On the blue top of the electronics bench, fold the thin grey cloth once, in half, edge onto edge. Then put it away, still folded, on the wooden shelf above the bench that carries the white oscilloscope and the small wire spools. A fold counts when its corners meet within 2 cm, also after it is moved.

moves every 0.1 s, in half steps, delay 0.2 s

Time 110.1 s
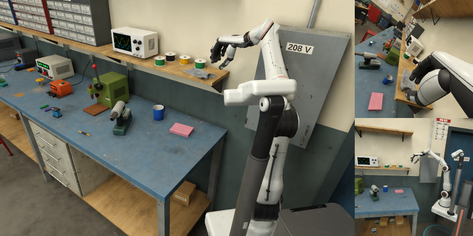C532 R555595535475592529439462569031t522540677i530592678m506593678r482593672l461595655e590606412

R503498494500498500500
hold
hold
R497500503499506501500t500498500i500503500m500503500r500503500l500503500
R490500507500512500500t500492500i500508500m500508500r500509500l500509500
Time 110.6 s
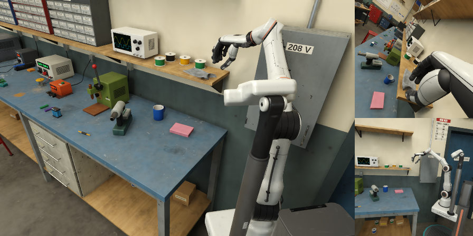C532 R556594533475592529438462569031t522540677i530592678m506593678r482593672l461595655e590606411

R484502510501516499500t500487500i500513500m500513500r500514500l500514500
R478504512503522500500t500483500i500516500m500516500r500514500l500516499
R474508516501528501500t500482500i500517500m500517500r500516500l500515499
R470508518503532500500t500482500i500517500m500517500r500517500l500517500
R467506520504534502500t500483500i500517500m500517500r500518500l501513500
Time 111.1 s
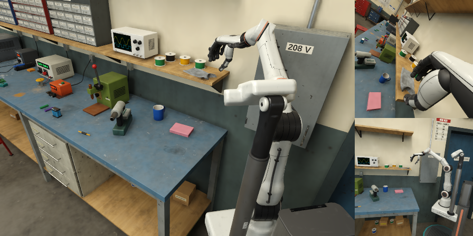C532 R551596537480593532452462579069t521522677i530611678m505612678r482611673l461615655e589605407

R466506519504534502500t500483500i500517500m500517500r500518500l501511498
R466508522504532499500t500488500i500512500m500512500l500510496
R465510525504532499500
R465512527506534500500
R464514529506534500500
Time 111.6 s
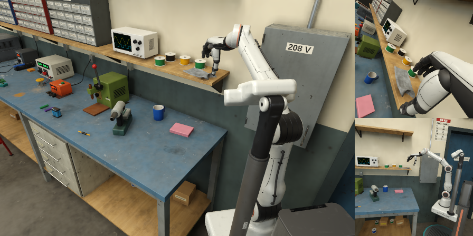C532 R543598544491592539479460589114t521499677i530634678m505634678r482635673l462633653e587605406

R462518533504534499500
R461522537504534499500
R458526543504532499500
R458530546504532499500
R461532549504530499500
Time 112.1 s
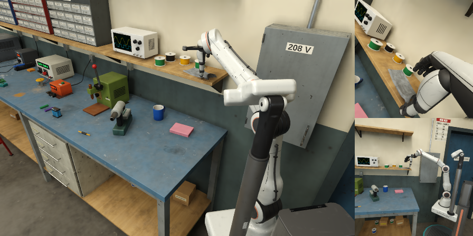C532 R533604554504590543509457590115t521498677i530634678m505635678r482635673l462634652e579607417

R464532546504528499500
R472530538504524499500
R478530529504518499500
R490530521501512499500
R498534513
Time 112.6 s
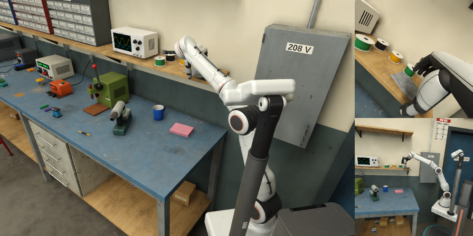C532 R524612566515589544531454583115t521498677i530634678m505635678r482635673l462634652e565615433

R505532509500502500500
R508524503
R504514499
R503504497
hold
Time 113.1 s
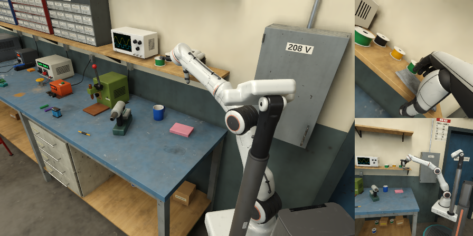C532 R524620568517589543533454582115t521498677i530634678m505635678r482635673l462634652e565615433

hold
hold
hold
R506496497
hold
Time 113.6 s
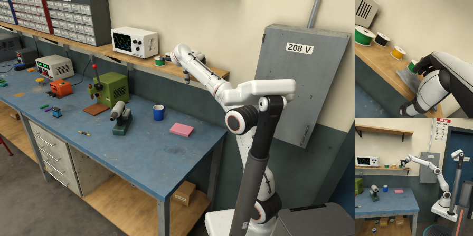C532 R524620568517589543533454582115t521498677i530634678m505635678r482635673l462634652e565615433

hold
R503496497
hold
R503498497
R497508497
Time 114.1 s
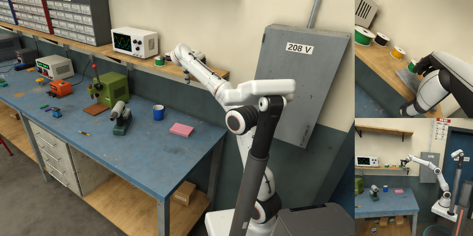C532 R524620568517589543533454582115t521498677i530634678m505635678r482635673l462634652e565615433

R492516497
R490518498
R494518497
R500518497
R503514497
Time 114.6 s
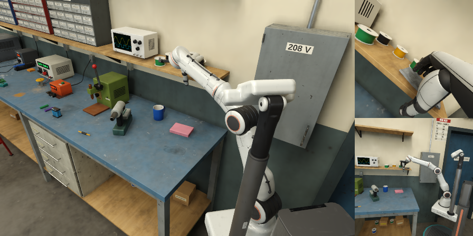C532 R522624568517589543533454582115t521498677i530634678m505635678r482635673l462634652e564615433

R503506497
hold
hold
hold
R503500497
